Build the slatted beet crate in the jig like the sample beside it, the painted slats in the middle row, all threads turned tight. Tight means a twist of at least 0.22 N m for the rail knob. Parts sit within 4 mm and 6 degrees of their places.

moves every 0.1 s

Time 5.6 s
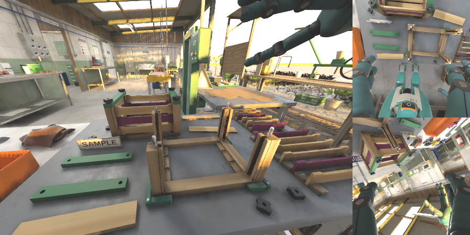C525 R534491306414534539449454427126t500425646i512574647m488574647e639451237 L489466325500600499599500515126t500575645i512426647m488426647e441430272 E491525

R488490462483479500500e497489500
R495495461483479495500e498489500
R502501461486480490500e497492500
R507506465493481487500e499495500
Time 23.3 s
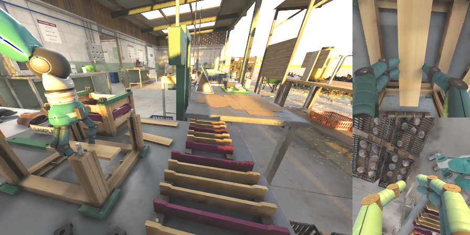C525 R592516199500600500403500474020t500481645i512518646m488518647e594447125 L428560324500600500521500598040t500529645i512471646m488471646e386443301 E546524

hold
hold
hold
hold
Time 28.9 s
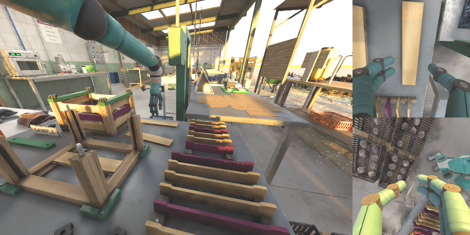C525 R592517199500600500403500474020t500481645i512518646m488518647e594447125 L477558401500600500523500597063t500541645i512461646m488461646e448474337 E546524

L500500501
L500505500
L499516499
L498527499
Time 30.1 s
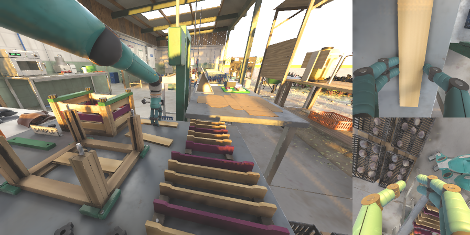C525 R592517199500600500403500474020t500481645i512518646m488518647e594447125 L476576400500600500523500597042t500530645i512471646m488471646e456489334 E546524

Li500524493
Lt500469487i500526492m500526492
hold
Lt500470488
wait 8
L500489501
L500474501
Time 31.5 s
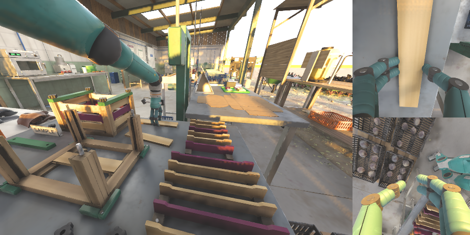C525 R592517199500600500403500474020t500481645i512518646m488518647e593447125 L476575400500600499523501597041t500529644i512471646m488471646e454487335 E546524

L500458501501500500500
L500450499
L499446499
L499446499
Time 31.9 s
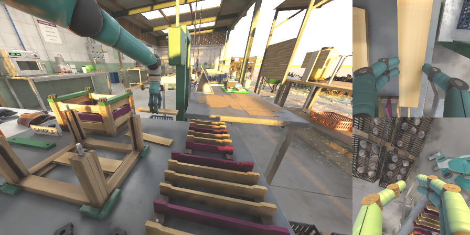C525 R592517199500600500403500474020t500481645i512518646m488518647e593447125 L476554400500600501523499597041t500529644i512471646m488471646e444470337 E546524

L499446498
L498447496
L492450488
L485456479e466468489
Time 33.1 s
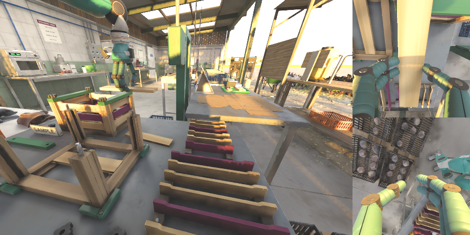C525 R592516199500600500403500474020t500481645i512518646m488518647e593447125 L452521368500600501522499598040t500529644i512471646m488471646e399445317 E546524

L472500459
L475500463
L476503466e475502470
L477506468499499500500
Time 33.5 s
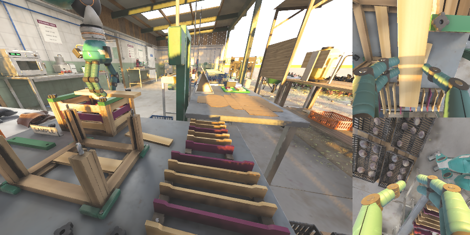C525 R592516199500600500403500474020t500481645i512518646m488518647e593447125 L440522351500600501522499598040t500529644i512471646m488471646e386445302 E546524

L477517469
L478529469
L485541477e493501489
L491549488
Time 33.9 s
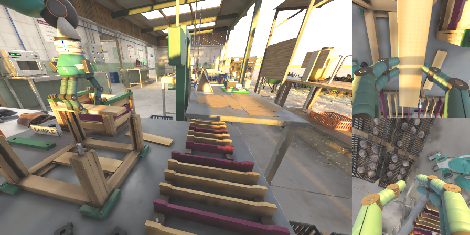C525 R592517199500600500403500474020t500481645i512518646m488518647e594447126 L431534338500600500521500598040t500529644i512471646m488471646e380445293 E546524

L497552496
L499552499
L500545500
L500535500
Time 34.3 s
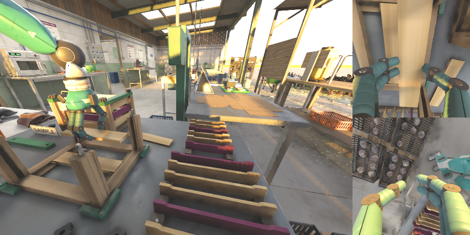C525 R592517199500600500403500474020t500481645i512518646m488518647e593447125 L430556337500600500521500598040t500529644i512471646m488471646e387446304 E546524

L500520500
hold
hold
hold
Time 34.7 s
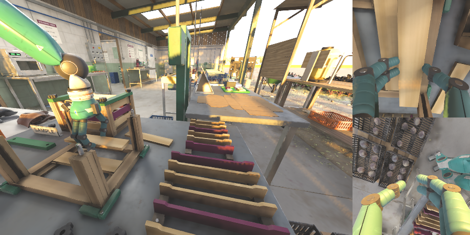C525 R592517199500600500403500474020t500481645i512518646m488518647e593447125 L430561337500600500521500598040t500529644i512471646m488471646e390447308 E546524

hold
L501507501
L501514501
L500516500499499501500
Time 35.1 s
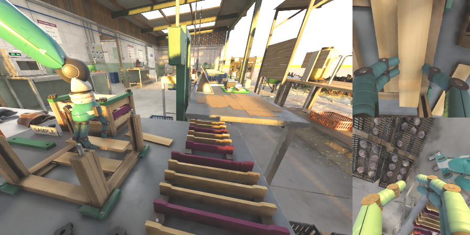C525 R592517199500600500403500474020t500481645i512518646m488518647e594447125 L431564337500600500521500598040t500529644i512471646m488471646e392447310 E546524

L500514500
L500512500500500500500
L499511500t500477492i500520495m500520495
L500506500t500492498i500507499m500507499
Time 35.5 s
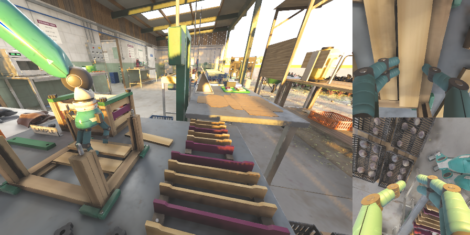C525 R592517199500600500403500474020t500481645i512518646m488518647e593447125 L430570337499600499521501598041t500529644i512471646m488471646e395449315 E546524

Lt500501500i500499500m500499500
L501500500t500502500i500498500m500498500
Lt500503500i500497500m500497500
L500500500t500503500i500496500m500496500
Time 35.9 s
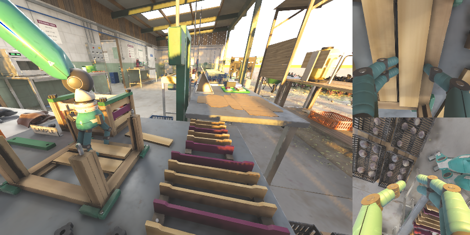C525 R592517199500600500403500474020t500481645i512518646m488518647e593447125 L431570337499600499521501598046t500532644i512468646m488468646e396449315 E546524

Lt500505500i500496500m500496500
Lt500504501
Lt500503501i500498500m500498500
hold
Lt500501500
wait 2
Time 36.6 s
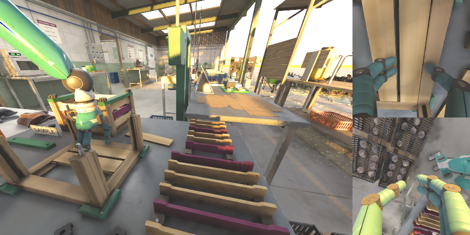C525 R592517199500600500403500474020t500481645i512518646m488518647e593447125 L431570337499600499521501598056t500537645i512464646m488464646e396449315 E546524

hold
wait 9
L500485500
L500469501t500503500i500496500m500496500
L502459505500501500500
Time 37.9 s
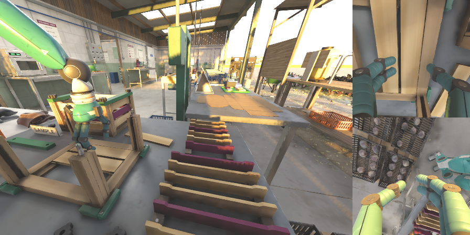C525 R592517199500600500403500474020t500481645i512518646m488518647e593447125 L431561338499600499521501598059t500539645i512463646m488463646e392447310 E546524

L505457511
L510467522500502500500
L514481531500504500500
L518492535500504500500
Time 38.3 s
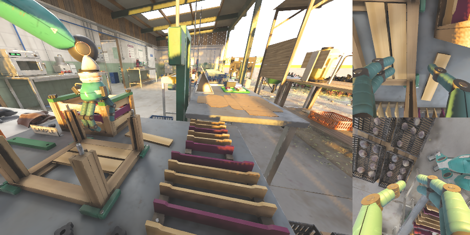C525 R592517199500600500403500474020t500481645i512518646m488518647e594447125 L436549348499600499525501597062t500540645i512461646m488461646e390446308 E546524

L521498534500504500500
L529500532500505500500
L539500529501506500500
L546503524501506500500
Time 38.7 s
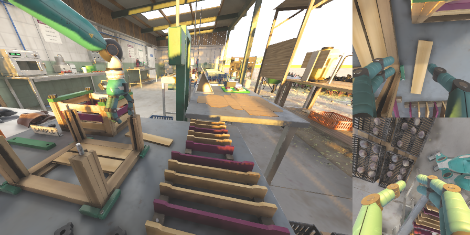C525 R592517199500600500403500474020t500481645i512518646m488518647e594447125 L450549362500600500533500595062t500540645i512461646m488461646e401449319 E546524

L546508518501505500500
L534519511501503500500
L519527506
L507520502500501500500
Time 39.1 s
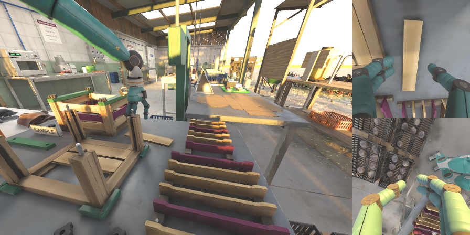C525 R592517199500600500403500474020t500481645i512518646m488518647e593447125 L463558366499600500536500593062t500540645i512461646m488461646e415454329 E546524

hold
hold
hold
L499513500
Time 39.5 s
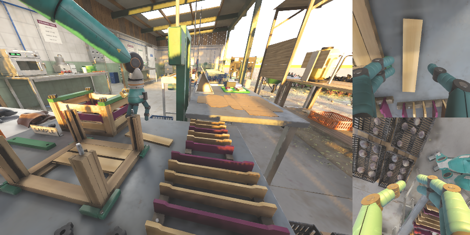C525 R592517199500600500403500474020t500481645i512518646m488518647e593447125 L463559366500600500537500593062t500540645i512461646m488461646e416455329 E546524

L499526500
L499531500
L500529500t500496500i500504500m500504500
L500525499t500488500i500512500m500512500e511510505
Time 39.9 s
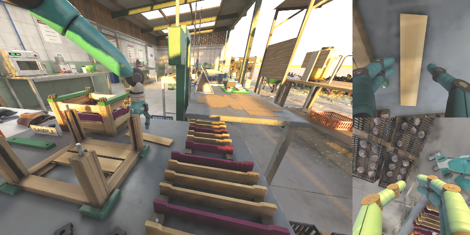C525 R592517199500600500403500474020t500481645i512518646m488518647e594447125 L463572365499600500537501593059t500538645i512462646m488462646e420460332 E546524

L500520500t500488500e510508504
L500511501t500493500i500507500m500507500
L499505499t500495499i500503500m500503500
Lt500494498i500503499m500503499
Lt500492498i500505499m500506499
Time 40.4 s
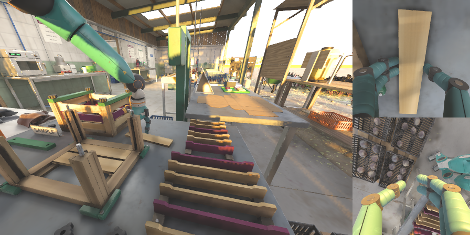C525 R592517199500600500403500474020t500481645i512518646m488518647e594447125 L463576366500600500537500593043t500530645i512470646m488470646e423463333 E546524

Lt500491498i500506499
Lt500491498i500507499m500507499
Lt500490498
Lt500489498i500508499m500508499
Lt500488498m500509499
Lt500487497i500509499
Lt500486496i500510498m500510498
hold
Lt500485496i500511498m500512498
Lt500484495i500512497m500512497
hold
Lt500483495i500514497m500514497
L500499500t500482495
L500488500t500481494i500515496m500515496
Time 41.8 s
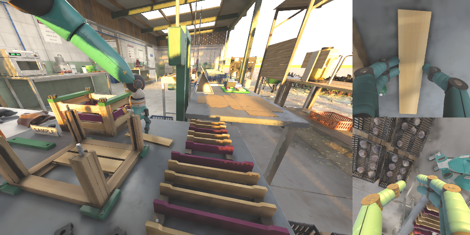C525 R592517199500600500403500474020t500481645i512518646m488518647e593447125 L463575365499600500537501593042t500529645i512471646m488470646e423463333 E546524

L500474500
L500459500t500479493i500516496m500516496
L499450499500501499500
L498446498t500478492i500517495m500518495
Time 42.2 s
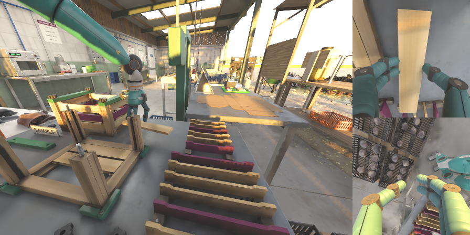C525 R592517199500600500403500474020t500481645i512518646m488518647e593447125 L463557365500600500538500593041t500529645i512471646m488471646e416455329 E546524

L494448496500500500500
L484454489500498500500t500476492i500519495m500519495
L474462482
L468476478499498500500t500475491i500520494m500520494
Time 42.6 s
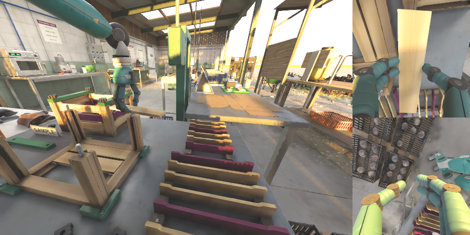C525 R592517199500600500403500474020t500481645i512518646m488518647e593447125 L454538360501600501536499593041t500529645i512471646m488471646e402448319 E546524

L467489477499497500500
L468497476500497501500t500473490i500521494m500522494e472497472
L467500474499497501500e473499470
L464501468499496500500t500471489i500522494e472498464
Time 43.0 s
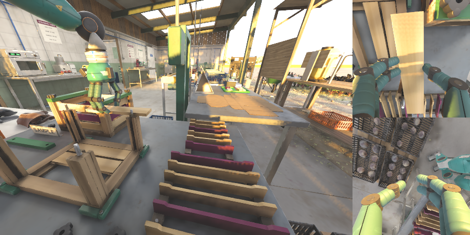C525 R592517199500600500403500474020t500481645i512518646m488518647e593447125 L440536349500600501530499595038t500528645i512471646m488475646e389445307 E546524

L463501460499497500500t500470488i500524493e471496457
L466501454499498501500t500469487i500527491m500520493e474495455
L471502453499499501500e479495456
L478502458499500501500t500466486i500533488e484495462
